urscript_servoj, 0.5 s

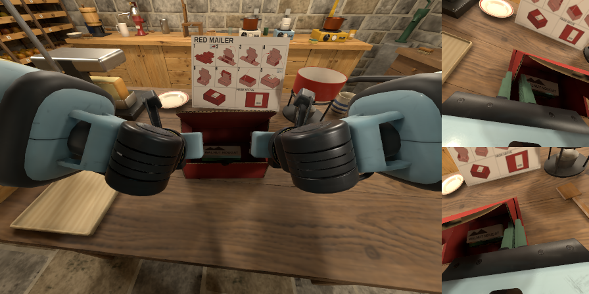R joints 150 33 -109 136 -129 84 110, 505 -115 124, 78 0 -62, -2 -100 -3, 2. L joints 150 28 -109 134 -127 85 115, 502 93 122, 78 1 -63, 5 -100 4, 16. Torso joints 308. Base. Head 0 46. Camera 224 0 390, 69 0 -72, 0 -100 0
servoj([2.6104, 0.5844, -1.9055, 2.3715, -2.2484, 1.4607, 1.9217]) # right
rq_move(251) # right
servoj([2.6202, 0.4867, -1.9058, 2.3347, -2.2115, 1.4859, 2.0072]) # left
rq_move(218) # left
set_torso([0.308])
set_base([0.000, 0.000, 0.0000])
set_head([0.0018, 0.8049])

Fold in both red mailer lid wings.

servoj([2.6120, 0.5761, -1.9039, 2.3564, -2.2228, 1.4633, 1.9120]) # right
rq_move(255) # right
servoj([2.6481, 0.6185, -1.7794, 2.3794, -2.0265, 1.5033, 1.8503]) # left
rq_move(202) # left
set_torso([0.307])
set_base([0.000, 0.000, -0.0001])
set_head([0.0035, 0.8067])
